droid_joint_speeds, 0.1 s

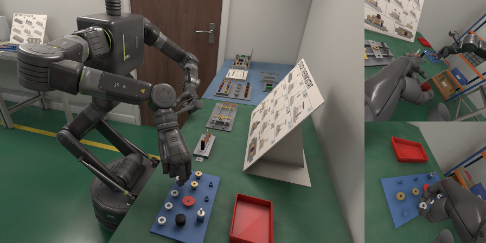R joints 107 75 -119 101 51 -68 90, 483 -503 39, 0 0 -100, 63 -78 0, 11, tips 15 33 125, 24 58 126, 6 61 125, -10 40 61, -21 39 55. L joints 53 27 -80 104 76 -9 59, 367 -153 70, -42 -88 -21, -90 43 0, 19, tips 15 -23 125, 15 -71 125, 6 -44 74, -10 -40 66, -21 -39 60. Torso joints 253. Base. Camera 628 -962 491, -25 83 -50, 95 30 1

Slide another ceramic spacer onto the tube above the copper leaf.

[0.08, 0.04, 0.08, 0.04, 0.07, -0.12, -0.11, 1.00, 0.000, 0.000, 0.000, 0.000, 0.000, 0.000, 0.000, 0.000, 0.000, 0.000, 0.000, 0.000, 0.000, 0.000, 0.000, 0.00, 0.00, 0.00, 0.00, 0.00, 0.00, 0.00, 0.79, 0.000, 0.000, 0.000, 0.000, 0.000, 0.000, 0.000, 0.000, 0.000, 0.000, 0.000, 0.000, 0.000, 0.000, 0.000, 0.000, 0.000, 0.000, 0.00]
